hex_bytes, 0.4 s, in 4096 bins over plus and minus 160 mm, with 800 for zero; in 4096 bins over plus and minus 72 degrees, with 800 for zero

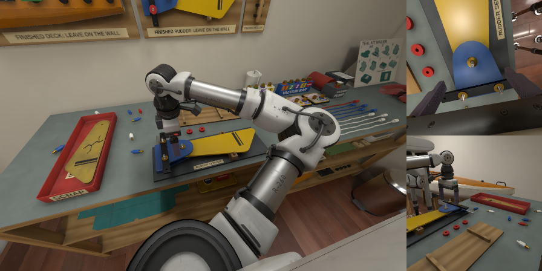R -103 374 348, 0 100 0, 25 0 -97, 110. Base. Camera 474, 0 71 71, 100 0 0

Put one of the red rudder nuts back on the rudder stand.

A9F562750800800AEE950800800800
